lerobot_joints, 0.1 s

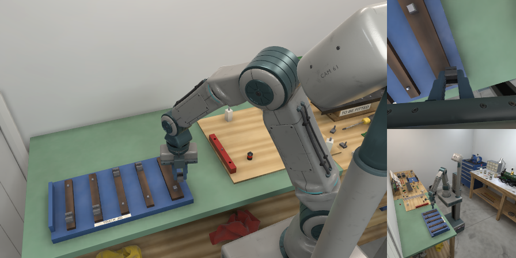R joints -52 22 -22 117 12 42 42, 420 238 80, 0 0 -100, -33 -94 0, 20. Torso joints 508. Camera -251 472 846, 72 -30 -63, -40 -92 -1
{"j1.pos": -51.7, "j2.pos": 22.3, "j3.pos": -21.5, "j4.pos": 117.4, "j5.pos": 11.5, "j6.pos": 42.3, "j7.pos": 42.4, "grip.pos": 18, "t1.pos": 508.2}

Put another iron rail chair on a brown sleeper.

{"j1.pos": -53.8, "j2.pos": 25.6, "j3.pos": -18.1, "j4.pos": 111.6, "j5.pos": 11.2, "j6.pos": 44.3, "j7.pos": 41.3, "grip.pos": 0, "t1.pos": 508.2}
